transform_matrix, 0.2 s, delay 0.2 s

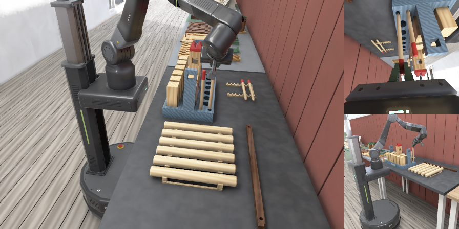R 518 -162 1086, 1 77 -64, -100 2 0, 12. Base. Camera 487 -1086 1454, -12 82 -56, 99 15 1
matrix: -0.015 -1.000 0.014 0.518 -0.640 0.021 0.768 -0.162 -0.768 0.002 -0.641 1.086; gripper: 0.012
base: 0.000 0.000 0.000

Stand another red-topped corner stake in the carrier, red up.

matrix: -0.015 -1.000 0.014 0.518 -0.640 0.021 0.768 -0.162 -0.768 0.003 -0.640 1.067; gripper: 0.000
